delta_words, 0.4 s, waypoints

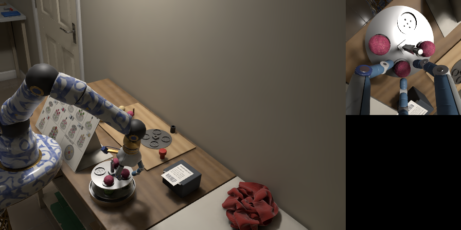R -103 886 964, -14 96 23, 51 -13 85, 49, tips 0 -33 146, 28 16 146, -28 16 147. Base. Camera 1861, 5 53 84, 100 -9 0

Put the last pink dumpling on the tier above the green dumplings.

R right 4 up 33 away 30 tipright 1 open 1t500500500i500500500m499500500 B500500500
